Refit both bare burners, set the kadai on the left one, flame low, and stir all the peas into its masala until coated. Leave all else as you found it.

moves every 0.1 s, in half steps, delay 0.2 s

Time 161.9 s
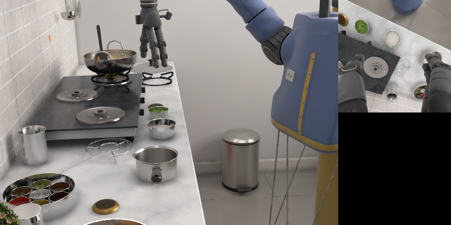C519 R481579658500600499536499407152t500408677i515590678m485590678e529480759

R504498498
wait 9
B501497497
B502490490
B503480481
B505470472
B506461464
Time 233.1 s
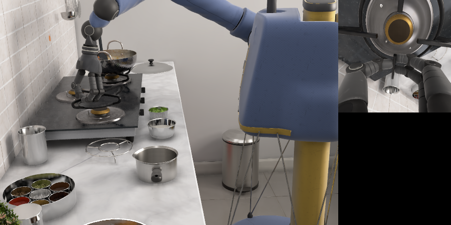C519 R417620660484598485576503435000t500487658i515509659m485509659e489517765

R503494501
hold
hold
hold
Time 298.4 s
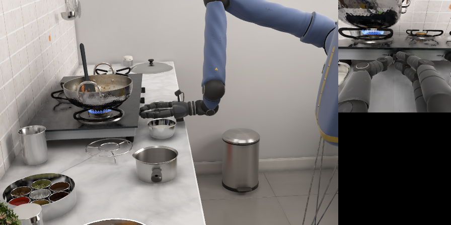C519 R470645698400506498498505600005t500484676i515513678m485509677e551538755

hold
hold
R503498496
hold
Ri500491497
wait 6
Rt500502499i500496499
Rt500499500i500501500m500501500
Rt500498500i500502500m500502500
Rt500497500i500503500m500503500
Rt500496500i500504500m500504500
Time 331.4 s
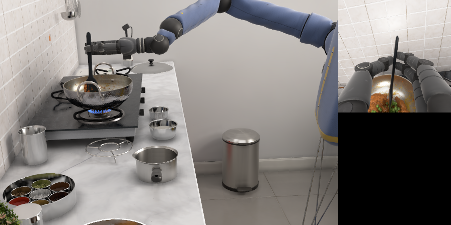C519 R421574686400501495496520598001t500487676i515511677m485510678e558543792

R542498440501504502500
R561496451498506501500i500481491m500473487e485538483
R574498474e488548508
R576500497499504498500m500471485
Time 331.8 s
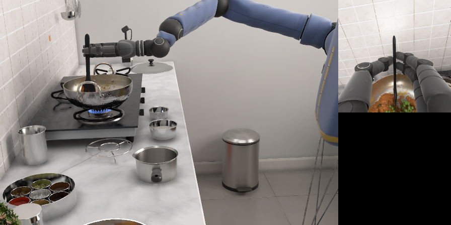C519 R423573673400500499499519598001t500487676i515509676m485512678e554546781

R567496528500504500500
R552496553498506501500
R527496567498506501500
R502500570m500474487
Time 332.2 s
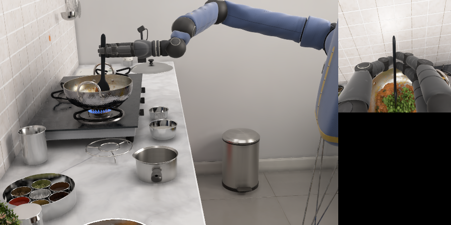C519 R438573673400500502502519598001t500487676i515509677m485511678e553555787

R477498562500504500500
R459498548
R444498527e506474499
R439496507i500478490m500476488
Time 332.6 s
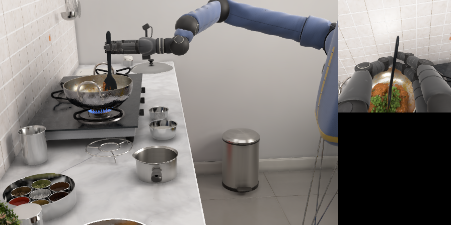C519 R439573687400500505505520598001t500487676i515511677m485509678e557554797

R443498483
R453496467
R472498451
R487498444
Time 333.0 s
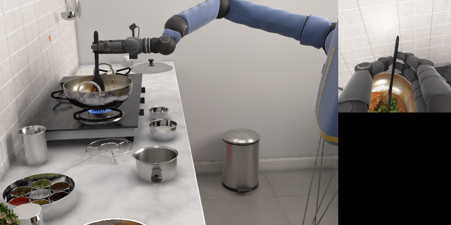C519 R426573690400500506505520598001t500487676i515511677m485509678e557549793

R508498443
R524496449
R537496456
R544496466
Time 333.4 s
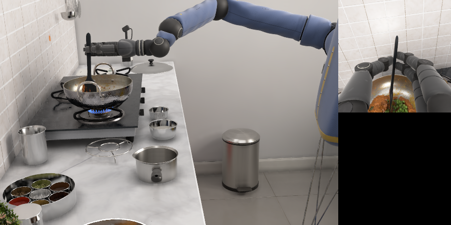C519 R423574680400500506505520598001t500487676i515511677m485510678e553550783

R550498480i500481491m500473486
R556498497e500532524
R553496519e508528540
R545498538e516518552
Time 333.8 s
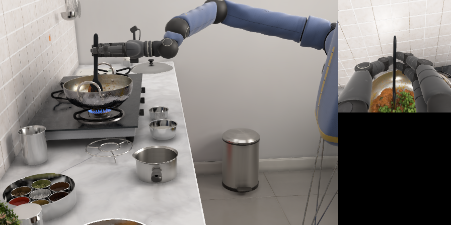C519 R431573673400500505505519598001t500487676i515510677m485511679e552554782

R528496553500500500500e520500557
R510498562
R484498563
R464498555i500479490m500475487
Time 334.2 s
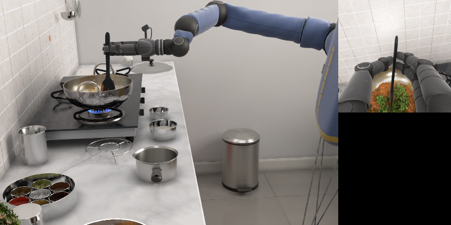C519 R441573681400500505505520598001t500487676i515511677m485510678e555558792

R444498540
R432498519
R427496491e486490462
R431492462e478502444
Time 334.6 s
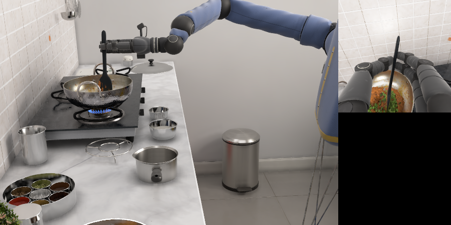C519 R433574693400500505505520598001t500487676i515512678m485509678e559550798

R453478429496500500500
R482460402489500501500
R496454389487500500500
R496460395487500502500
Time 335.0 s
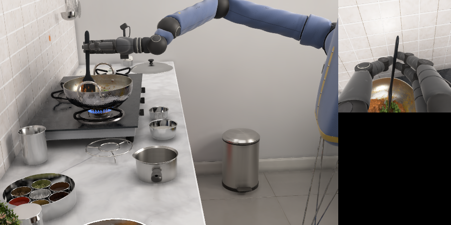C519 R419572687400500505505521598001t500487676i515511678m485509678e555549787

R498498432
R501532475
R502540514
R505528538
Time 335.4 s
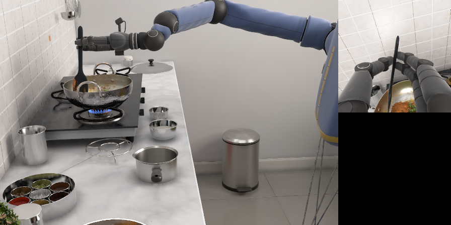C519 R417566667400500506505529596001t500487676i515511678m485509678e550553771

R509520551e513504551
R515520559i500477489m500476487
R520510559
R525502552
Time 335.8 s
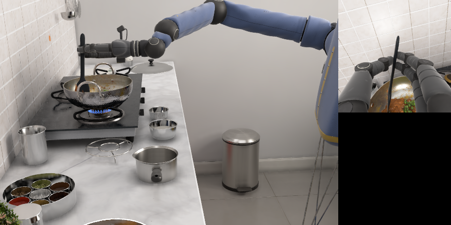C519 R418573674400500505505529596001t500487676i515512678m485509678e551554777

R527496547
R526488545
R521462543
R520438537502500499500
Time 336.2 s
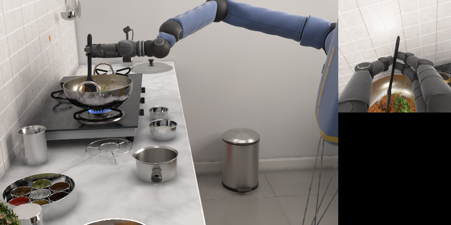C519 R423575686400500505505529595001t500487676i515512678m485509678e555552790

R542444518514500498500
R563464501526500499500
R547482491521500499500
R517494494
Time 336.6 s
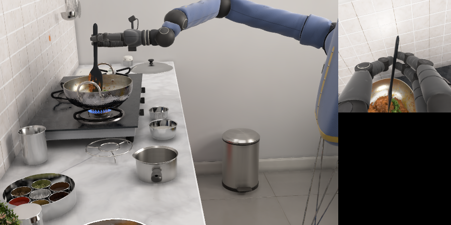C519 R429565694400500505505525597001t500487676i515511678m485509678e560548798

hold
hold
R535488494515500499500e503500507
R565482493527500500500e505498511
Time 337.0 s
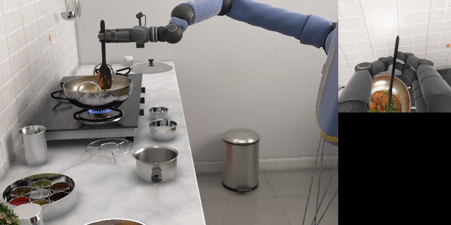C519 R435564693400500505505516599001t500487676i515511678m485509678e560547799

R551504496521500501500
R518536496
R499544480502502499500
R498532459
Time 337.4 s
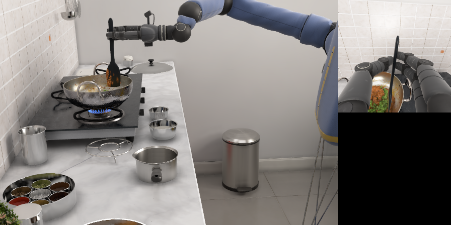C519 R444563693400500504504504600001t500487676i515511678m485509678e562546801

R496520440
R492512433
R485508436
R480506443
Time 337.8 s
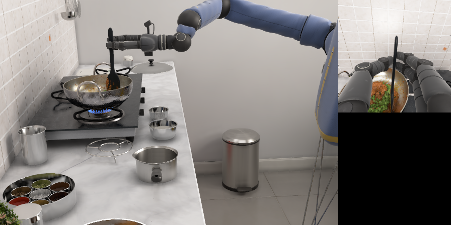C519 R442571686400500505505503600000t500487676i515510677m485510678e557550795

R478500449
R479488448e489498454
R483460451e491496458
R487440455496498500500
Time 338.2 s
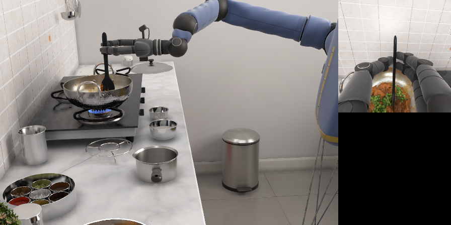C519 R438573674400500506506502600001t500487676i515510677m485511678e553551782

R490454465484488499500
R491482476471476499500
R490496483464470499500
R492502484466470499500
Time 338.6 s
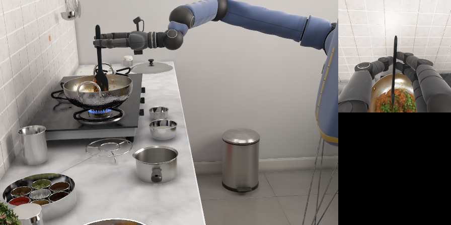C519 R434564665400501502502507600000t500487676i515510677m485510678e552549776

R496522487479480499500
R502542495
R501544511e502512519
R496534533e508508531
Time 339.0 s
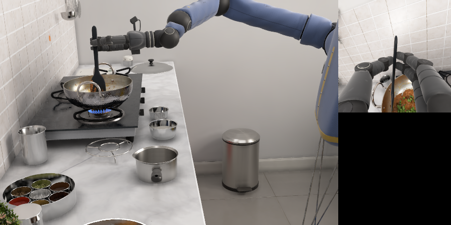C519 R432566661401501484485529595000t500487676i515510677m485510678e555545783

R492524553500498500500e513504540
R490518562
R489512570
R488500572
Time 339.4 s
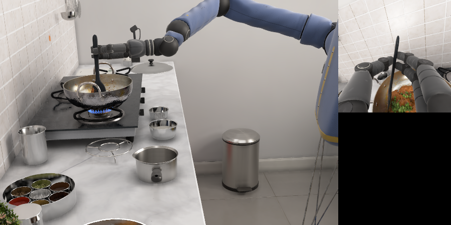C519 R431573668401500483484530594001t500487676i515512678m485509678e556546789

R488494577
R489486574
R491462560
R493438541504500500500
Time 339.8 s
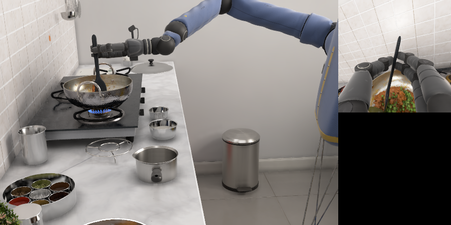C519 R428575683401500483484530594001t500487676i515512678m485508678e562545800

R496444529517500503500
R496466524529500506500
R496476524534500506500
R497482521531500505500
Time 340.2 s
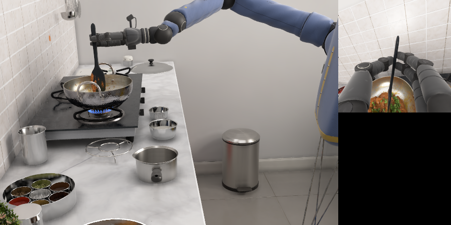C519 R426565694402500483483525595001t500487676i515511678m485509678e567539807

R500508513520500504500
R502536504507500501500
R503544483
R508532461
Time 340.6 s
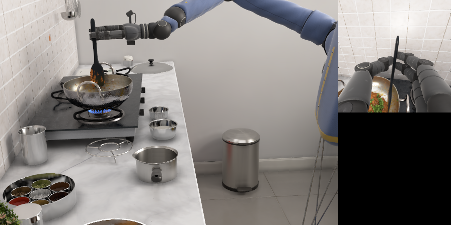C519 R425563699402500482482504598001t500487676i515511678m485509678e571531807

R512522441
R516514430
R517506425
R516500422
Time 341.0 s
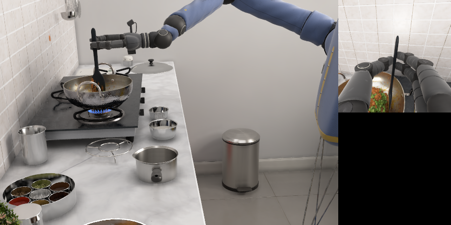C519 R426571693402500482482503598000t500487676i515511678m485510678e567534803

R515496420
R516486422
R513462434t500528484i500481490m500472485
R511440453497498499500
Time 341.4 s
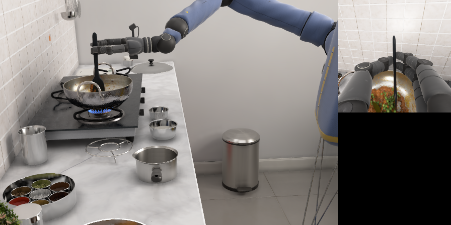C519 R429573677402500482482503598001t500487676i515509677m485512678e561536792

R513454476494482496500
R513480496490466494500
R512494507488458493500t500528485i500479490m500474487
R514500507487456491500
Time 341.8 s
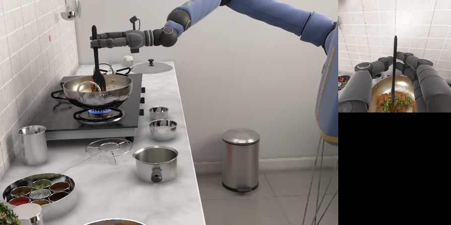C519 R431564666403501478478505597000t500487676i515510677m485510678e561534788

R512500503487456491500
R512500503486454493500
R512498503486454493500
R513498505488454493500
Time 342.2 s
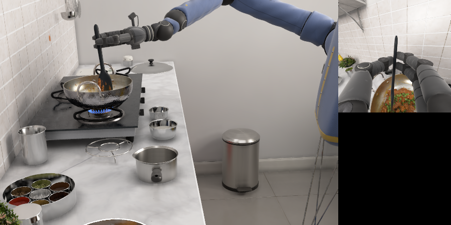C519 R434564666414504450451516586000t500488676i515511677m485510678e566536802

R512498503488454493500
R512504503488458493500
R510524502492472497500
R504542500
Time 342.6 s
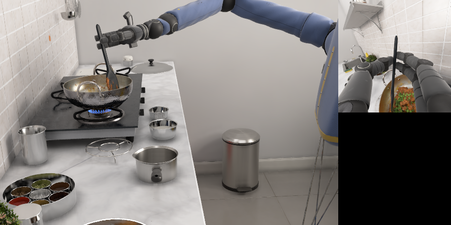C519 R437564667434502425428526564000t500488676i515511677m485510678e567545811

R490542507
R475532517
R457524527
R448524534i500477489
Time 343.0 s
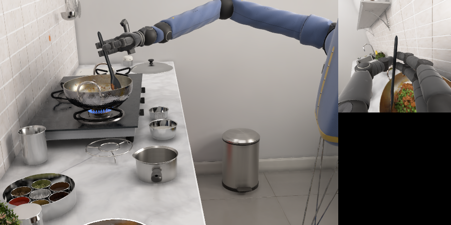C519 R437571668444500417421529554000t500487676i515511677m485510678e565553813

R441512539500500500500e485520483
R438500541i500476488m500477488e486516480
R438494541
R439490540
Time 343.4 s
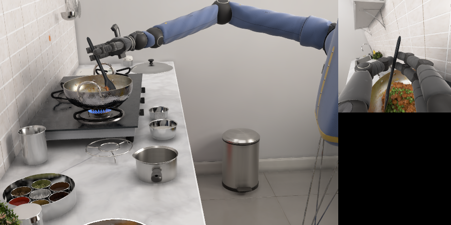C519 R426575675444500417421530553001t500487676i515512678m485508677e563558811

R448462534
R462438523502502504500
R474440515509502514500
R479462512517502525500
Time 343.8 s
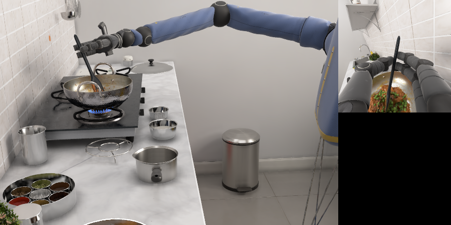C519 R413572684444500417421530553000t500487676i515512678m485509677e560560806

R481476511521500530500
R483480510520500528500
R489484505510502517500
hold
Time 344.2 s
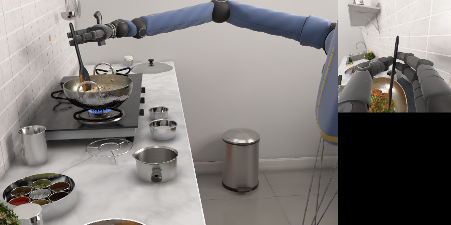C519 R408563688444500417418512555000t500487676i515511677m485509678e559555802

hold
R504498498500500500500
R503502496
R501522497
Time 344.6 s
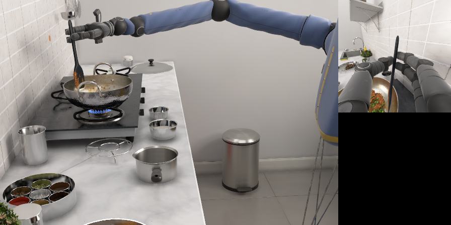C519 R406561689444500417417503556000t500487676i515511677m485509678e559553801

R501540497
R515544490
R532532478
R548520466
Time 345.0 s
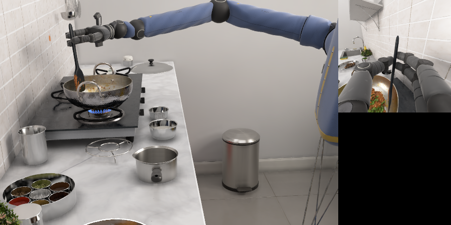C519 R406566689444500417417503556000t500487676i515511677m485509678e559556801

R558514459
R563506456502498499500
R565500456
R566496453
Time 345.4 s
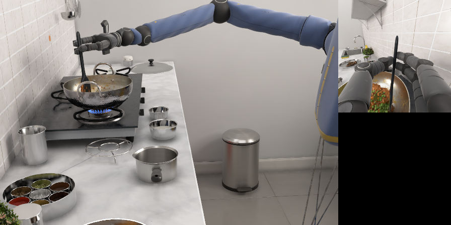C519 R415572683443500418418503557000t500487676i515511677m485510678e561556805

R564488454m500473487
R554460461e514468507
R541440474498496496500i500480490m500472486e512466503
R530452508493486486500e512492516
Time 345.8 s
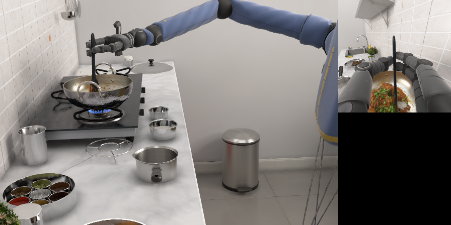C519 R428572674444500417417503556001t500487676i515509677m485512678e564551809

R523482542487476473500
R517498563483470468500
R513504560484470470500
R511524532491480480500
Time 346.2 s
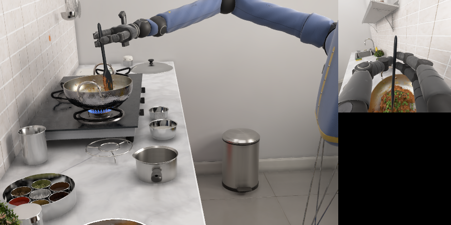C519 R436563675451501413414514548000t500487676i515510677m485510678e568547813

R506540508497492493500
R489540501
R469530508
R449522513
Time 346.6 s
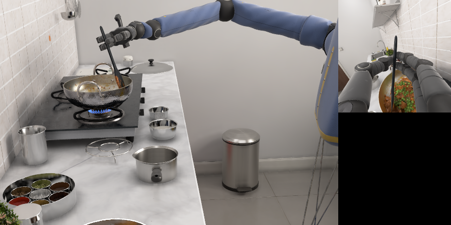C519 R438568683464501407411530534000t500487676i515510677m485510678e568556818

R439518511i500478489m500475487
R438510505
R444502498501502502500
R446496495i500476488m500477488
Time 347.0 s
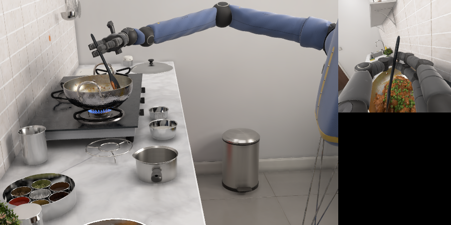C519 R428574686465500406411530534001t500487676i515512678m485509678e563563812

R446488495
R452464496
R457438494500502504500
R467442469505502515500
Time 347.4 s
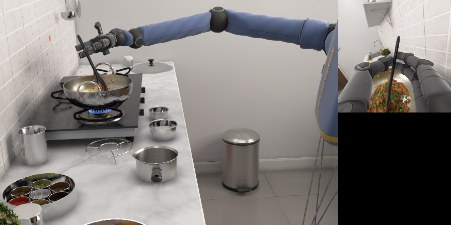C519 R415574686465501406411530534000t500487676i515512678m485509678e557567801

R474464437510502526500
R475476419511502532500
R477482424511502532500
R485510454508502521500
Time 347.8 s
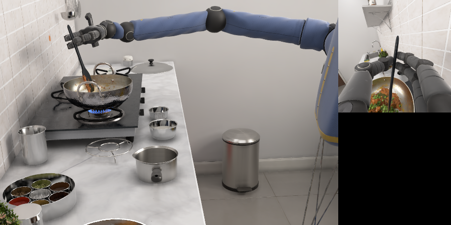C519 R407564680465501407408519535000t500487676i515511677m485510678e552564788

R498534486
R518540496
R539530488
R557520480
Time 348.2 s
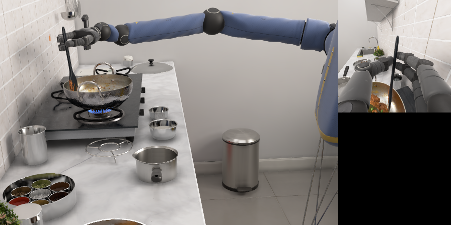C519 R403566670464500407407503536000t500487676i515511677m485509678e549566778

R567512481
R565508491
R561506497
R557498499i500479489m500473486
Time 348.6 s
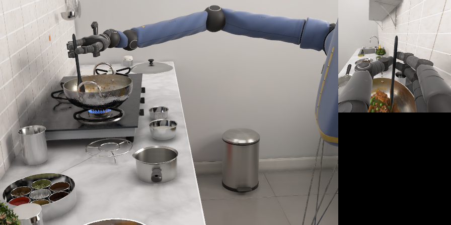C519 R414572667463500407407503537000t500487676i515510677m485510678e552562788

R557488499
R554462496501496497500
R541442494
R499462494497498490500
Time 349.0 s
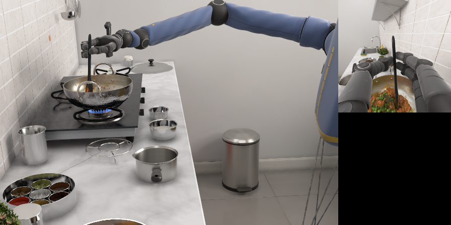C519 R426572667463500407407503537001t500487676i515509677m485512679e558557799

R458502496495498480500
R435524498491498477500
R434526501492500479500
R440528509
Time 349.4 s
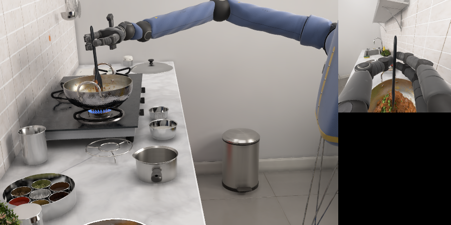C519 R427566667464501407407510535000t500487676i515510677m485511678e558555798

R444528518498502496500
R451520537
R465506552
R488498568
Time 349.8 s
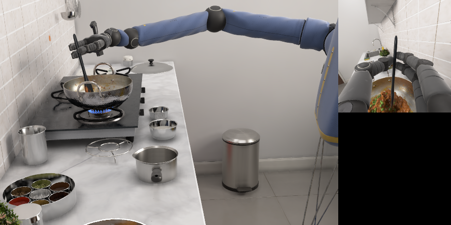C519 R413573670465501406408521534000t500487676i515510677m485510678e552565789

R510496571499502503500
R538494566
R559492549
R576492519
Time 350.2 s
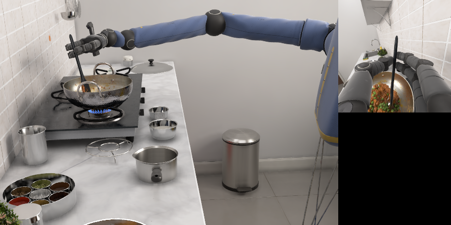C519 R409574683464500407409521535000t500487676i515511677m485510678e553568793

R579498484
R566500457e515476522
R548502442502498499500e504484500
R524500431e487500477
